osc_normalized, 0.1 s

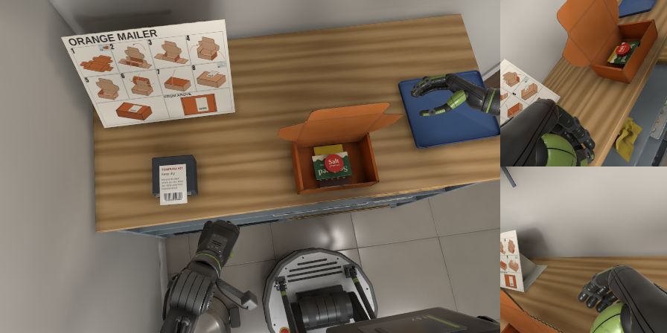R 594 -215 219, -8 82 -56, 100 9 -2, 43, tips 15 18 125, 21 76 125, 4 76 125, -13 77 122, -27 79 109. L 329 331 201, 0 -1 -100, -86 51 -1, 0, tips 15 -43 124, 21 -53 125, 4 -50 125, -13 -51 121, -28 -53 110. Base. Camera 300 292 1026, 24 -5 -97, -17 -99 1

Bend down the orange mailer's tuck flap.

[0.004, 0.003, -0.002, 0.000, 0.000, 0.000, 0.09, 0.000, 0.000, 0.000, 0.000, 0.000, 0.000, 0.000, 0.000, 0.000, 0.000, 0.000, 0.000, 0.000, 0.000, 0.000, 0.000, 0.000, 0.000, 0.000, 0.000, 0.000, 1.00, 0.000, 0.000, 0.000, 0.000, 0.000, 0.000, 0.000, 0.000, 0.000, 0.000, 0.000, 0.000, 0.000, 0.000, 0.000, 0.000, 0.060, -0.031]
